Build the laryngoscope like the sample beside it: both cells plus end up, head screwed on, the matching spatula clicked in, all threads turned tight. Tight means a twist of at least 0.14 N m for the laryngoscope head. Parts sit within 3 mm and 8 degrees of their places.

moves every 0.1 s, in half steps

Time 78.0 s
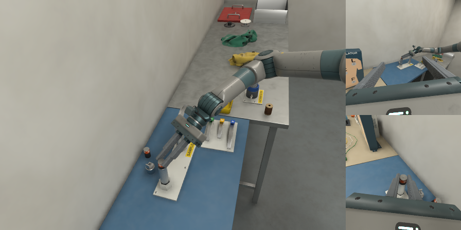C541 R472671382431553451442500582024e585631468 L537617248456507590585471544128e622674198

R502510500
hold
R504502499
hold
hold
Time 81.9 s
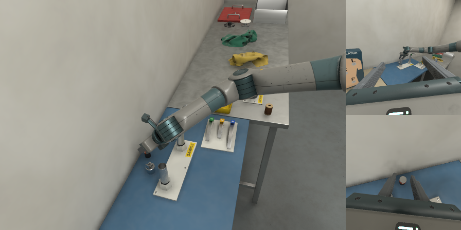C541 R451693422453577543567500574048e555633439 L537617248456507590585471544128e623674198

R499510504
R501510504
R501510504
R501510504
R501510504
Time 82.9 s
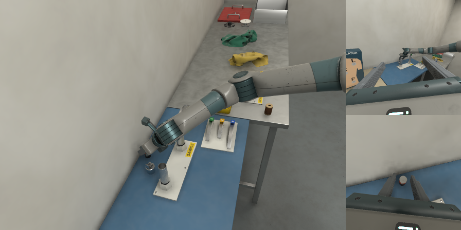C541 R450698423453577543567500574048e555634438 L537617248456507590585471544128e623674198

hold
R502498502500498500460
R502498502500498500460
R502498502500500500460
hold
R502498502500500500460
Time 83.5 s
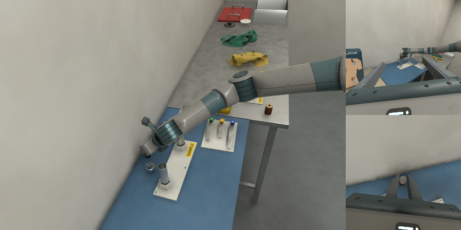C541 R450698423453577543567500574025e555634438 L537617248456507590585471544128e623674198

R502498502500500500490
R502480502500500500490
R502452502500500500490
R504420499500496500500
R507402492500486500500
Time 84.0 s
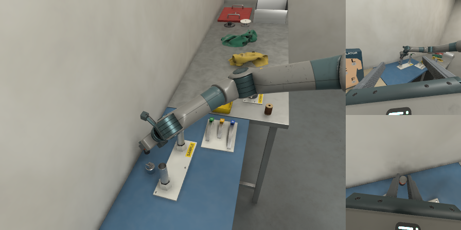C541 R450691423452577542566500575024e555632440 L537617248456507590585471544128e623674198

R517396482500476500500
R530404469500466500500
R542414458500462500500
R552424448500458500500
R557428443500458500500
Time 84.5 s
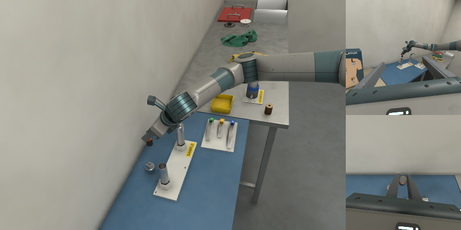C541 R458669415442577528543500590024e559623451 L537617248456507590585471544128e623674198

R561434440500458500500e526464546
R559442442498460498500e525468540
R554452448498464498500e521474532
R543466460498474498500
R526482476500486500500
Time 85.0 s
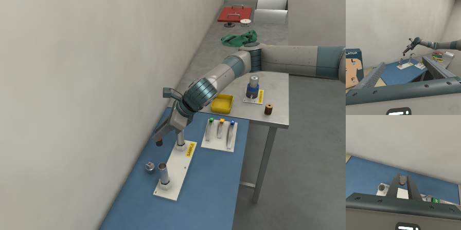C541 R469659403437577512518500598024e565617460 L537617248456507590585471544128e622674198

R510492490500494500500
hold
hold
R502498502
R503500493
R505502476
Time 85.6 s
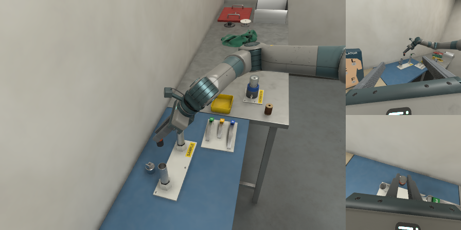C541 R469658402437577511517500599024e565617460 L537617248456507590585471544128e622674198

R507504454
R509506437
R509510427
R510512422
R510516432
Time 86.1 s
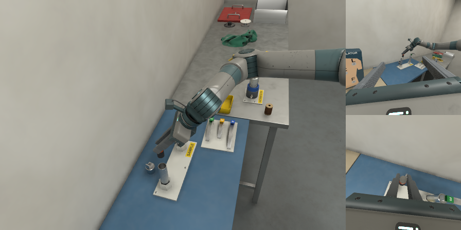C541 R470660389437577511517500599024e559620452 L537617248456507590585471544128e622674198

R509522455
R506526478
R503528493
R502528500e502508498
R502530502
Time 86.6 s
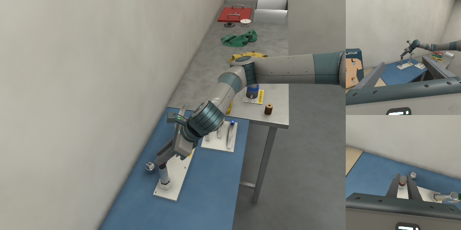C541 R471666383437577511517500599024e557624448 L537617248456507590585471544128e622674198

R502532502
R504534501
R502528502
hold
hold
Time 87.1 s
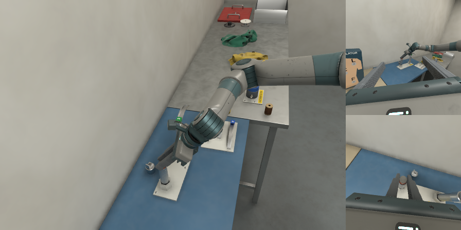C541 R471673383437577511517500599024e558627447 L537617248456507590585471544128e622674198

hold
hold
R507474503509496496540
R515452505523488491540
R528446508546474478537
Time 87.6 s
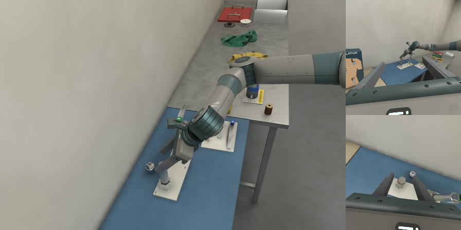C541 R472670383439578513514494599065e556624447 L537617248456507590585471544128e622674198

R544458513567460461500
R553468517575448447500
R556474525573442438500e448396458
R545490538561438430500e461394469
R530504547550436426500
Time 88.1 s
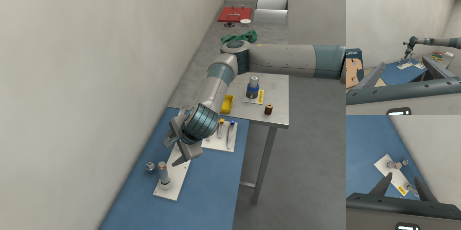C541 R482663388465586537459450577076e545604439 L537617247456507590585471544128e622674198

R512520548537434423500
R499530541525432423500
R489536533511430426500
R483536528502428430500
R480536523490424435500
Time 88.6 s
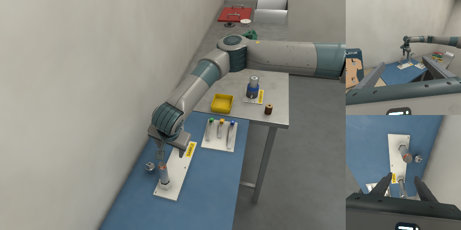C541 R481671396497592538407483534076e541597433 L537617248456507590585471544128e622674198

R478536521483422440500
R473538518475420448500
R471538516470420457500
R468538513466418466500
R467538509464416473500
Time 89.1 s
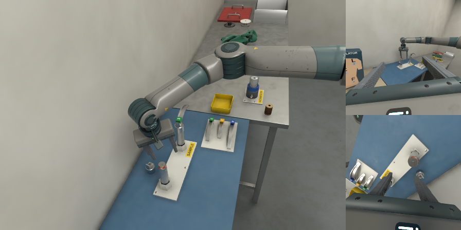C541 R474679400513597521406519473076e538600428 L537617248456507590585471544128e623674198

R465536507464416483500
R461536508465414491500
R459536509469414498500
R459536507472414504500
R458532505477416509500
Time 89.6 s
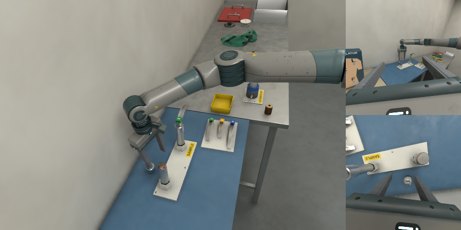C541 R465688401510599504444509418076e538606425 L537617248456507590585471544128e623674198

R460532504482420512500
R462528504489426515500
R466524505495436515500
R478516503498456511500
hold
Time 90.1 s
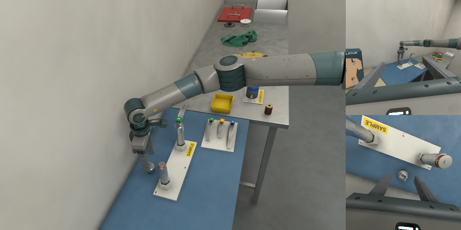C541 R457694402501600500488500401076e538610424 L537617248456507590585471544128e623674198

hold
hold
hold
R502510502
R501522504
R503534503
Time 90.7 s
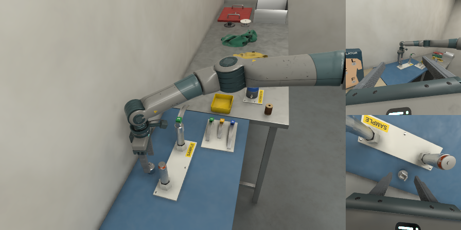C541 R457696402501600500489500401076e538611423 L537617248456507590585471544128e623674198

R503536503
R502534502
R502532502500500502500
R502526502
R503520503
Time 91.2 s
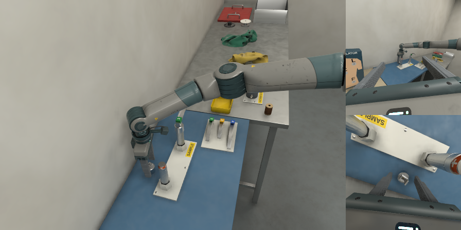C541 R457703402500600500489500401076e538615420 L537617248456507590585471544128e623674198

R502512502
hold
hold
hold
R502498502500500500460
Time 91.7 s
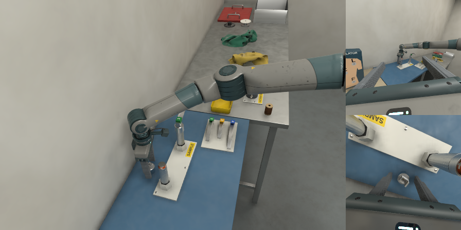C541 R457705402500600500489500401076e538616420 L537617248456507590585471544128e623674198

R502498502500500500460
R502498502500500500460
R504498501500500500490
R504498501498500500490
R504498501498500500490
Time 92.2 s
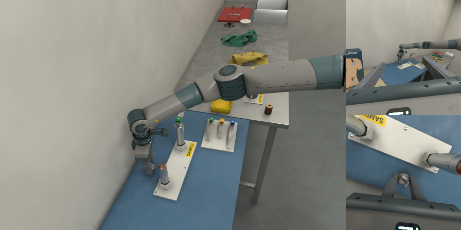C541 R457705402500600500489500401037e538616420 L537617248456507590585471544128e623674198

R502492502
R504464501500496500500
R504428499500492500500
R507394496500488500500
R512376491500486500500
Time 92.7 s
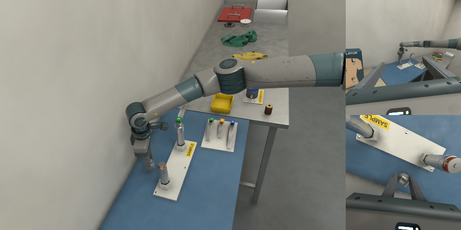C541 R457695402500600500493500400037e538611424 L537617248456507590585471544128e623674198

R521370481500484500500
R527370474500482500500
R535376464500482498500
R542386456500482498500
R543420454500484498500
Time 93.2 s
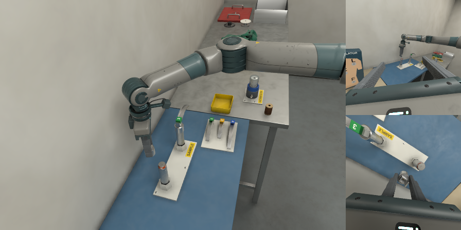C541 R463668395500600500506500400037e540596432 L537617248456507590585471544128e623674198

R540456459500488498500
R527486474500492498500
hold
hold
hold
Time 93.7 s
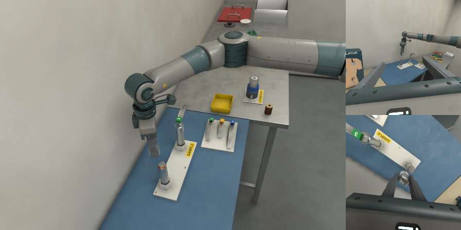C541 R467663389500600500512500401037e540593433 L537617248456507590585471544128e622674198

hold
R514506489
R526514476
R532524467498498500500
R532528467
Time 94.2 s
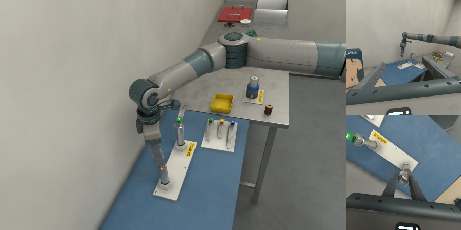C541 R471666385500600500513500401037e541595434 L537617248456507590585471544128e622674198

R524530477
R514530489
R505526497
R502524500
R502520502
